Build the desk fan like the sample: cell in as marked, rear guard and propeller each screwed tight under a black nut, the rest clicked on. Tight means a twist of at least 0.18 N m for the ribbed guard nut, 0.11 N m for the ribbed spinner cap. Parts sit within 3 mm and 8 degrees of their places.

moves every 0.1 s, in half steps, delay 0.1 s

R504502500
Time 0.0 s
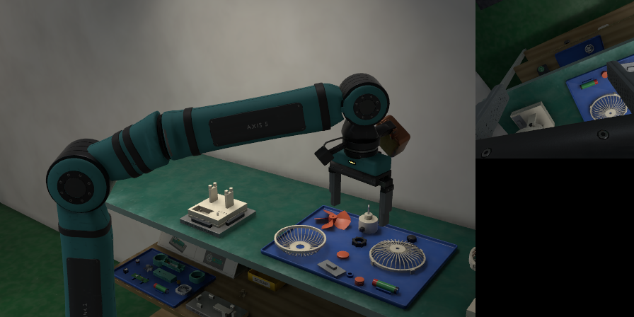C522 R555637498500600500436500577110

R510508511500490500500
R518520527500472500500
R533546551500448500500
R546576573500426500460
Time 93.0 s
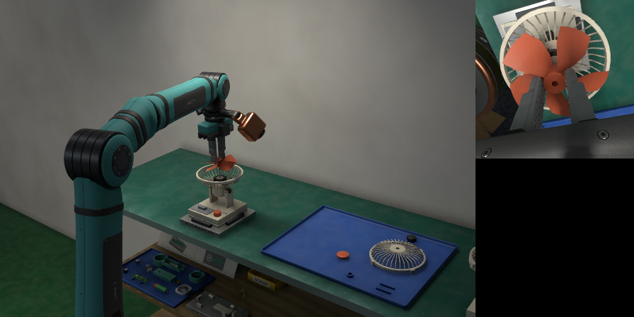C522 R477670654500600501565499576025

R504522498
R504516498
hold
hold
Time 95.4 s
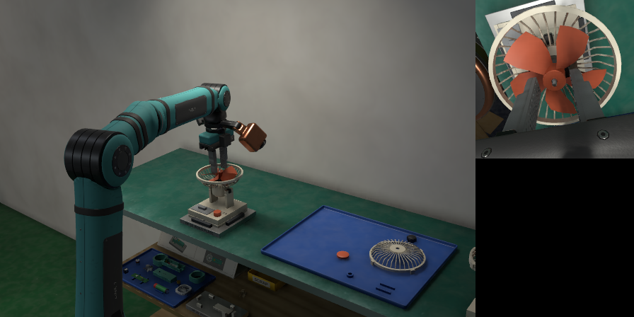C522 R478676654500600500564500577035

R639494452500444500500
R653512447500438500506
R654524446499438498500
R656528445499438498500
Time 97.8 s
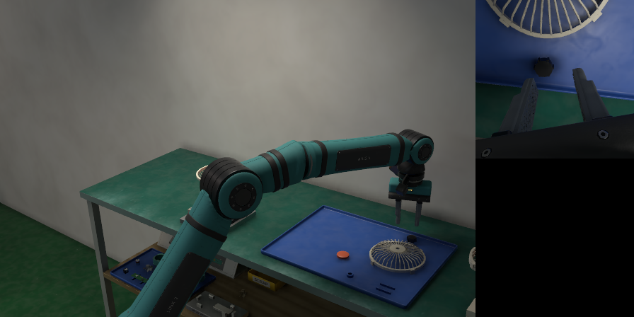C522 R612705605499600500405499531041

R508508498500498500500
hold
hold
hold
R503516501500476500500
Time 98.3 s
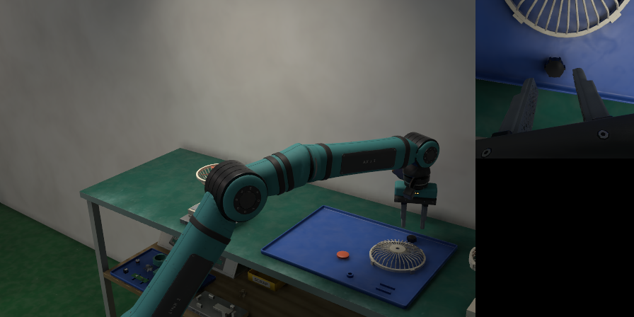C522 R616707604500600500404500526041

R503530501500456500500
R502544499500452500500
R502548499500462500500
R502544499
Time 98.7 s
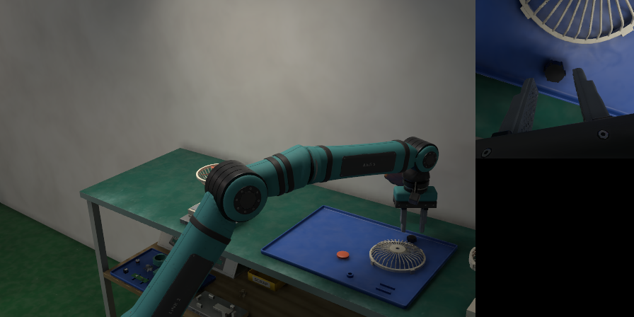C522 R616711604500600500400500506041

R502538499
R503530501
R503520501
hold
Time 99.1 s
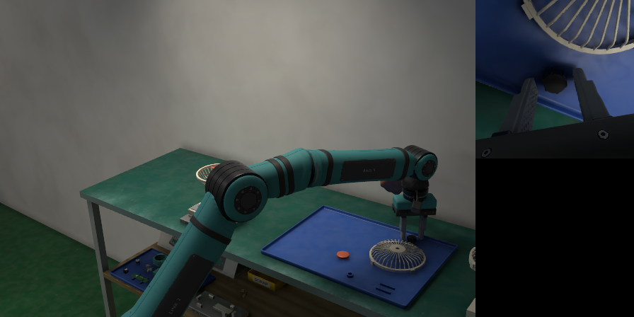C522 R616716604500600500400500500041

R502506499500500500460
R502504499
hold
hold
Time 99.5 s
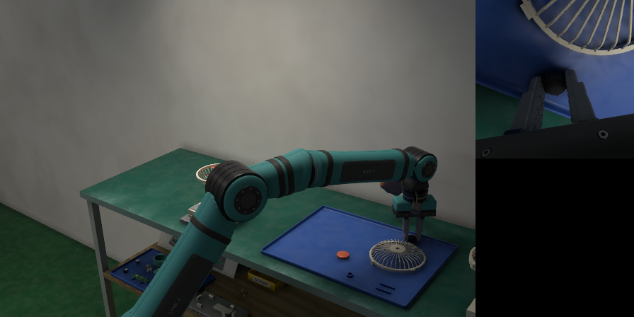C522 R616717604500600500400500500025

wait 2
R488484506501492502500
R468464512501482502500
R431444524500464500500
R399438536500446500500
R375440546500434500500
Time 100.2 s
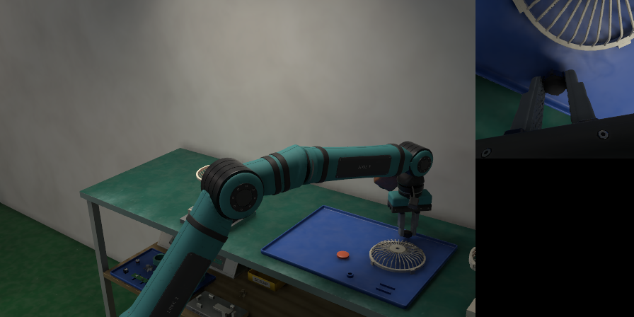C522 R611712606500600500400500491025

R362442550501428502500
R359446549499426503500
R357448550499424503500
R355450551499424503500
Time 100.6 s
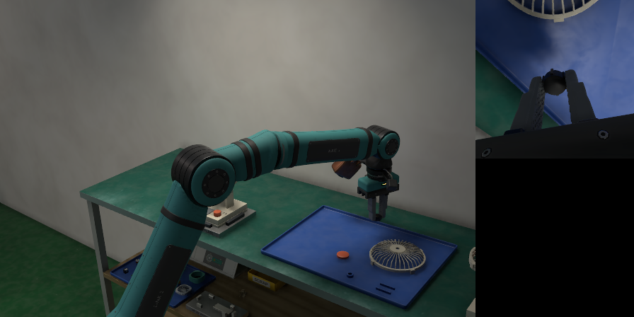C522 R590702613501600500411501454025

R355450551501424502500
R355450551501424502500
R355450551501424502500
R355452551499424503500
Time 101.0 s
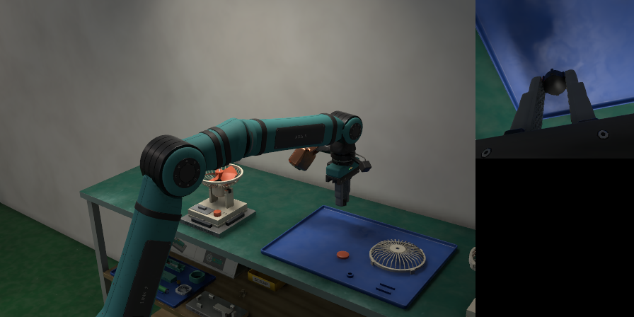C522 R566693622501600500440500420025

R355454551498424501500
R354456552500424500500
R354456552501424502500
R354456552501424502500
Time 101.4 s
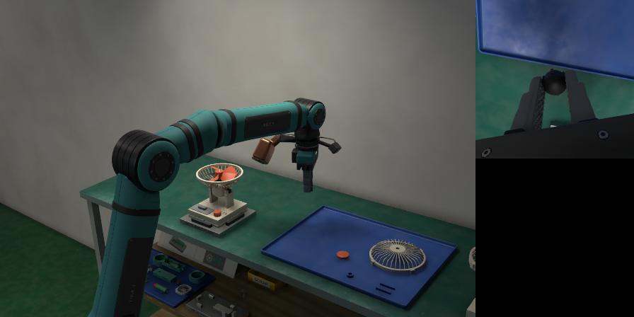C522 R541685631501600500479500402025

R354458552499422503500
R354460552499422503500
R354460552499422503500
R355462554501422502500
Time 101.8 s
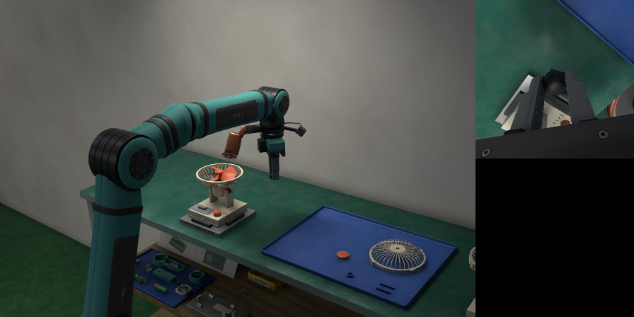C522 R517678640501600500523499403025

R354464552501424502500
R360472551501426502500
R371478546500432500500
R399492536500446500500
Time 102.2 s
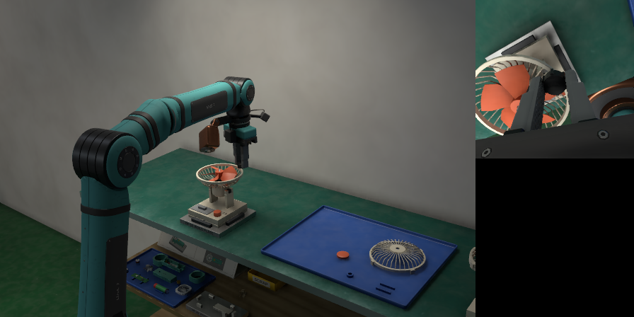C522 R493671648501600500563500422025

R428502526501462502500
R461506515501478502500
hold
hold
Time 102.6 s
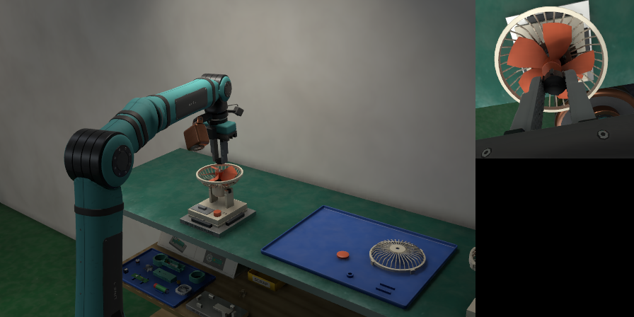C522 R478671654501600500581500441025

hold
hold
R504512498
R505522497
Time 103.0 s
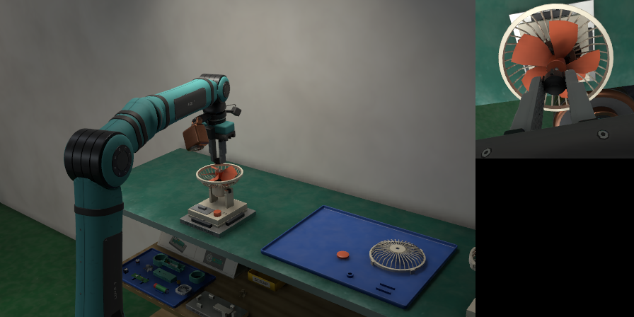C522 R477671654500600500582500442025

R506530499
R504528500
R503522501
R502516499
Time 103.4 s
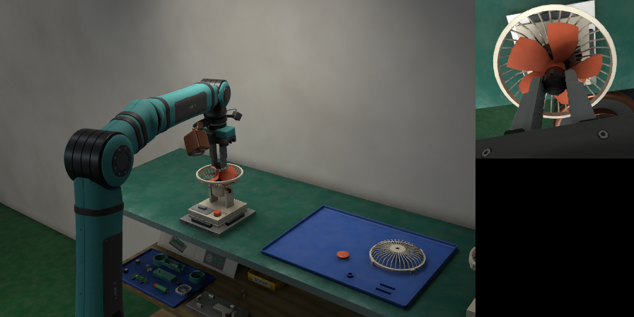C522 R478675654500600500582500442025

hold
hold
hold
R503506501498546501500
R502506499498590501500
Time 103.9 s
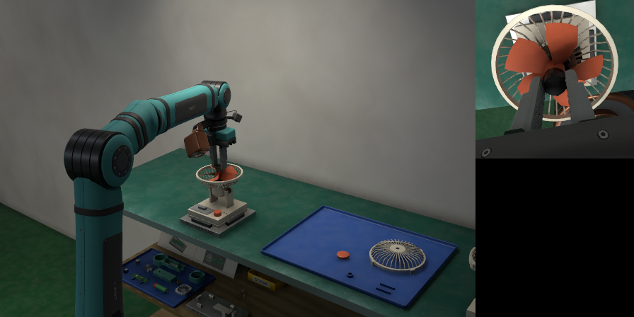C522 R478676654500600501582500442025

R502504499498626501500
R502504499498636501500
R502504499498640501500
R502504499501640502500
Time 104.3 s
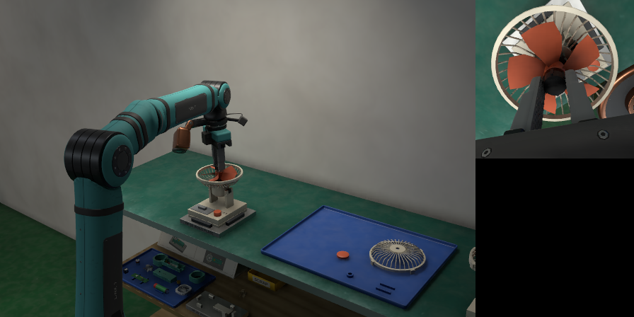C522 R478676654501600500536500407025

R503504501501642502500
R503504501501642502500
R501504502501642502500
R501504502501640502500
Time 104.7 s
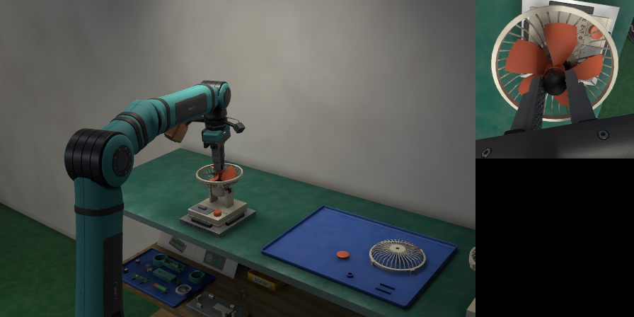C522 R478676654500600500458500409025

R501504502501640502500
R503506501503640501500
R503506501502640499500
R503506501502640499500
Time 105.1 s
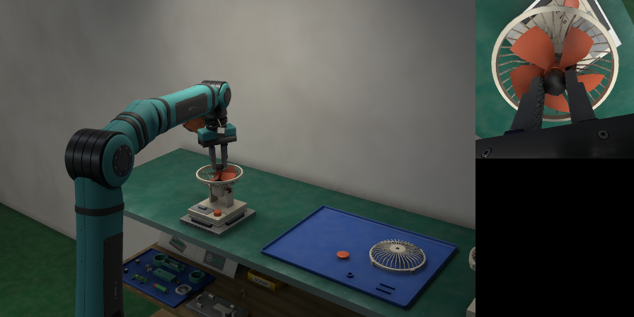C522 R478676654500600499406500467025

R504504503502642499500
R504504503502642499500
R504504503502642499500
R504504503502640499500
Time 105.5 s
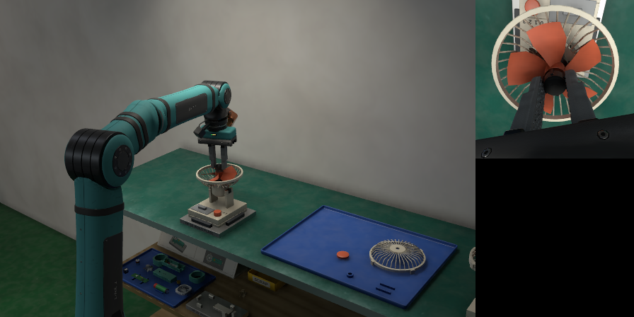C522 R478676654500600499410500545025

R503504501502640499500
R503504501501640497500
R503504501501642497500
R505504502499642498500
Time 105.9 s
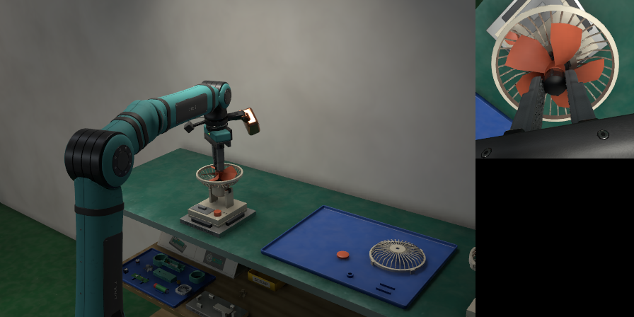C522 R478676654499600500460500592025

R505504502500642500500
R505504502499640498500
R504504500499640498500
R504504500499640498500
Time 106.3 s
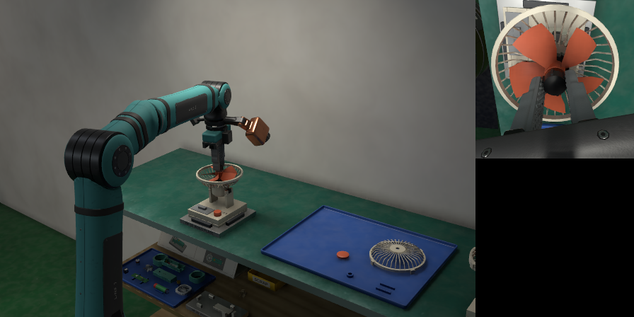C522 R478676654500600500548500588025

R504504500500640500500
R504504500500640500500
R504504500500628500500
R504504500498598501500
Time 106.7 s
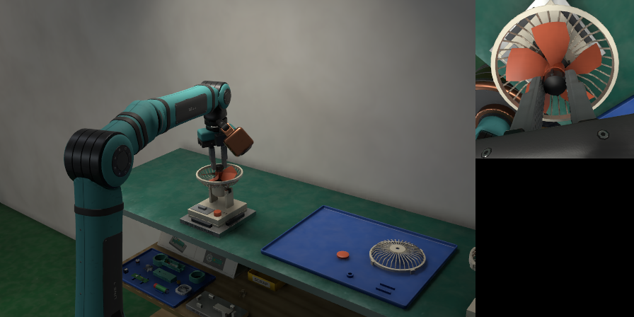C522 R478676654500600501596500527025

R504504500498564501500
hold
hold
hold
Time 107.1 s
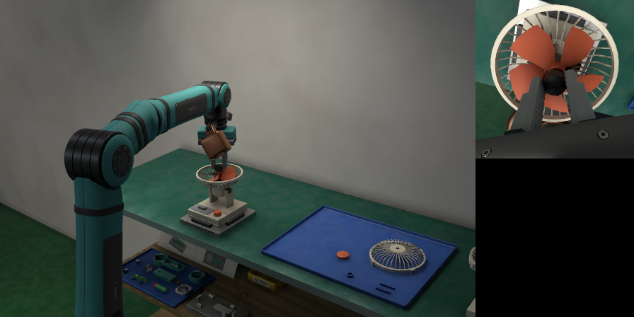C522 R478676654500600500598500482025

hold
hold
R502504499500500500513
hold
hold
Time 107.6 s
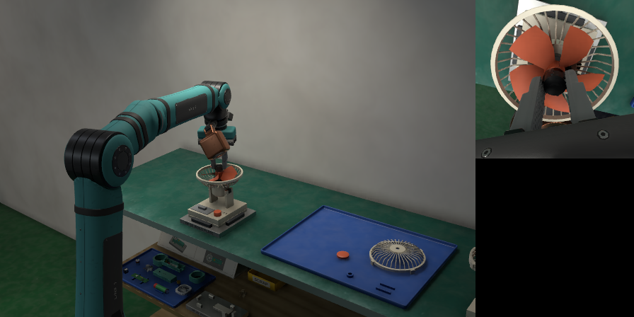C522 R478676654500600500598500481031

hold
R504500500500480500500
R504500500500438500500
R504500500500396500500
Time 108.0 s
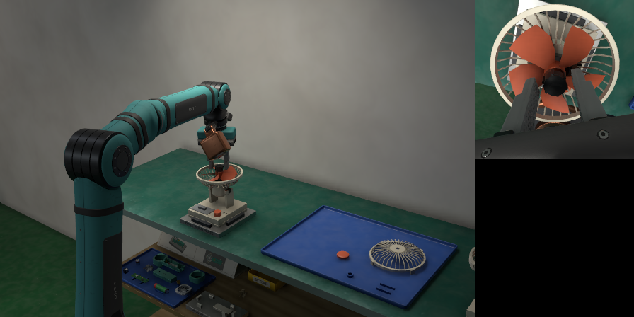C522 R478676654500600500599500486038

R502500499500370500500
R502502499500362500500
R502502499500360500500
R503502501500358500500
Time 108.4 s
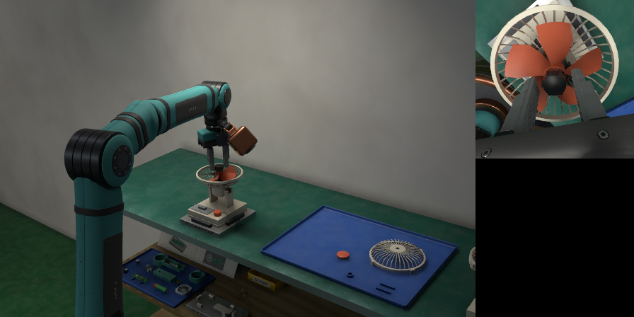C522 R478676654500600500584500554038

R504502500500358500500
R504502500500358500500
R504502498502358499500
R502502499502358499500
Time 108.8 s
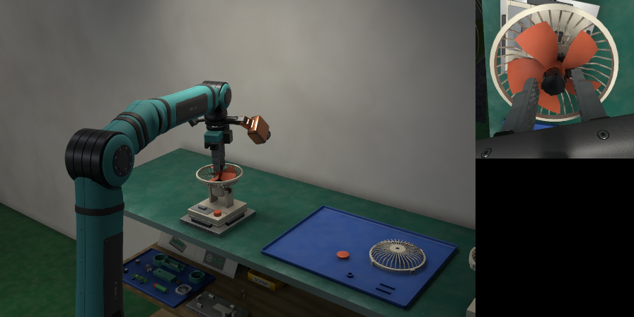C522 R478676654500600500518500598038

R502502499502358499500
R503500501500358500500
R503500501500358500500
R503502501501358502500
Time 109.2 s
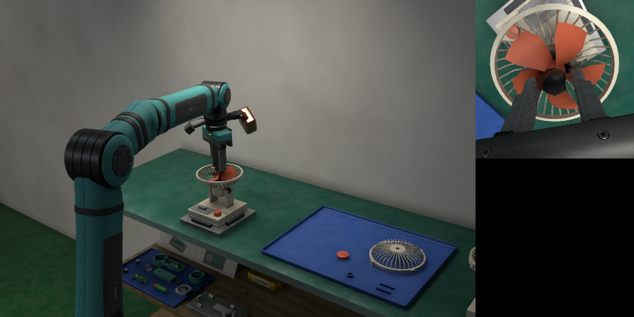C522 R478676654500600500441500581038

R504502498501358502500
R504502498501358502500
R504502498500360500500
R503502501500360500500
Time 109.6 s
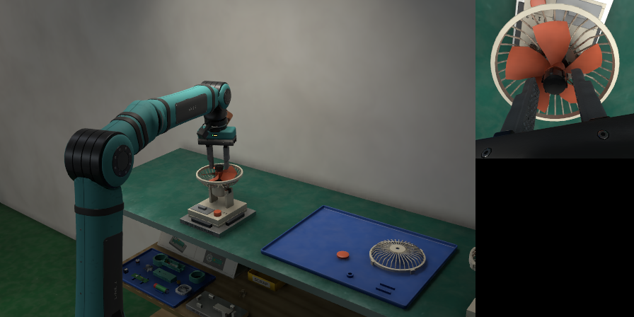C522 R478676654500600500401500512038

R503502501500358500500
R503502501498358501500
R504502498498358501500
R504502498498358501500
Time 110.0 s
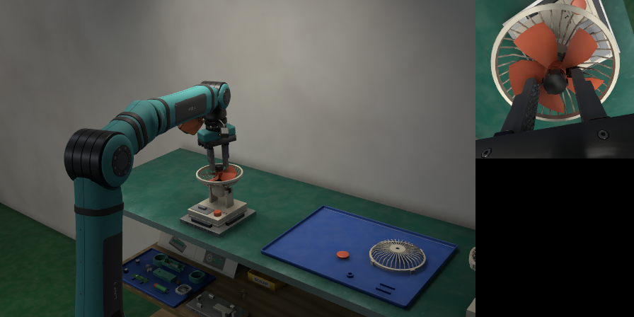C522 R478676654501600500423501437038

R504502498499358503500
R503500501499358503500
R503500501498368501500
R503502501500396500500
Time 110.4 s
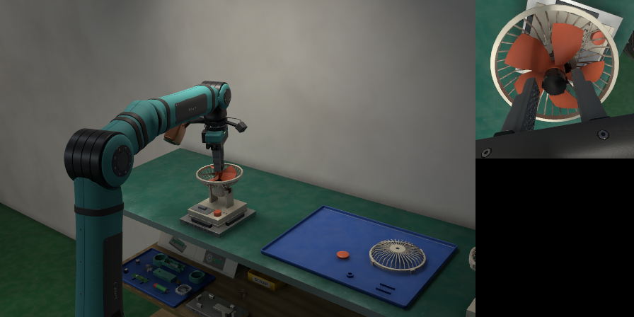C522 R478676654500600500493500400038

R503502501500430500500
hold
R503502501500486500475
hold
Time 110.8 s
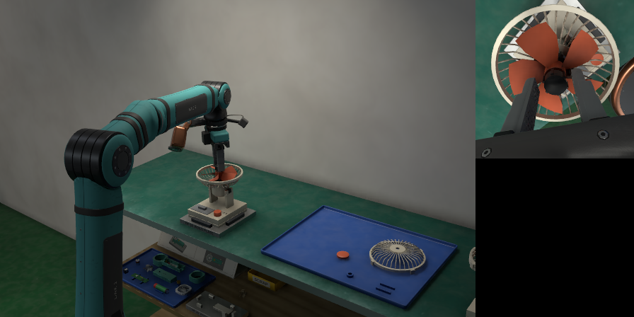C522 R478676654500600500532500405038

R504502498
hold
hold
hold
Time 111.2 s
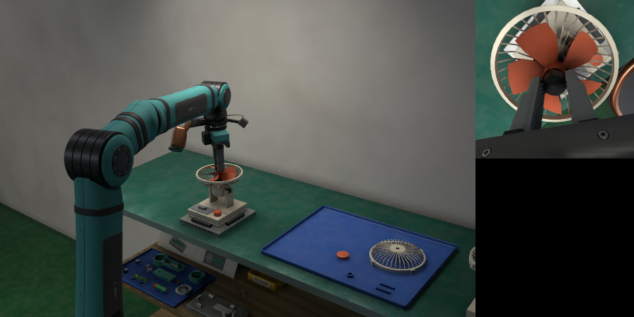C522 R478676654500600500532500405025

R503502501498512501500
R503502501498554501500
R503504501500596500500
R502504499500626500500
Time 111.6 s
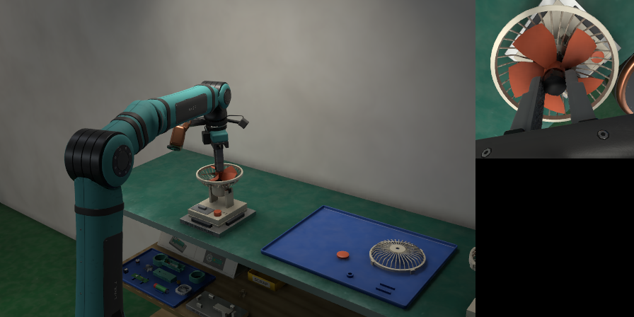C522 R478676654500600500524500403025

R502504499500636500500
R503504501501640502500
R503504501501642502500
R503504501501642502500
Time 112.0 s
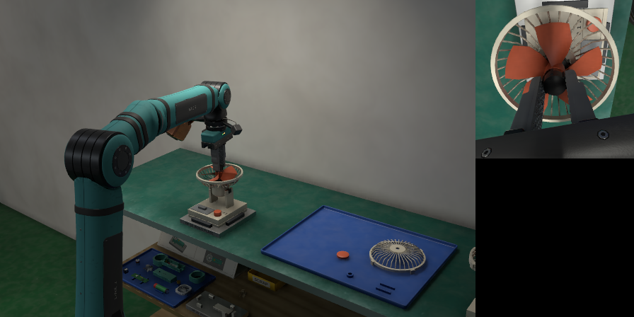C522 R478676654500600500444500417025

R503504501500642500500
R503504501500642500500
R503504501500642500500
R503504501502642499500
